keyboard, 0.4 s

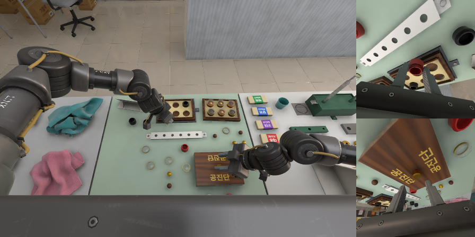R 166 635 195, -52 83 20, -36 1 -93, 46. L -50 660 414, 25 94 23, -69 0 72, 34. Base. Head 0 58. Camera 721, 0 85 53, 100 0 0

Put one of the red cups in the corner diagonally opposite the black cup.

R> d34 f6 s91 q4 j1 L> a12 r1 w45 q8 x2
